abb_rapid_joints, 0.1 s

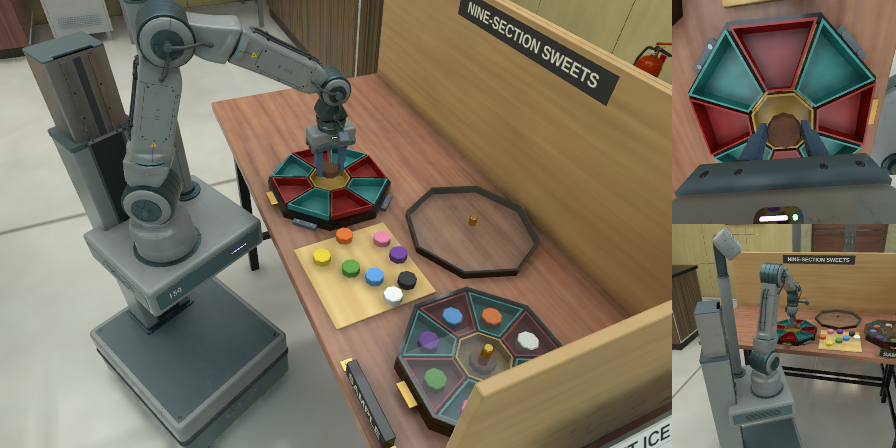R joints -43 11 16 111 -3 59 86, 288 358 69, 0 0 -100, -43 -90 0, 47. Torso joints 325. Base. Camera 914 -368 790, -46 56 -69, 75 66 3
MoveAbsJ [-43.2,10.7,15.9,111.0,-3.3,58.7,86.1], vmax, fine, tool0;
g_MoveTo 47.1;
Set_torso [325.3];
Set_base [0.0,0.0,0.0];

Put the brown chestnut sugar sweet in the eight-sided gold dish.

MoveAbsJ [-43.4,10.8,16.0,111.5,-3.0,57.7,86.5], vmax, fine, tool0;
g_MoveTo 46.2;
Set_base [0.1,0.0,0.0];
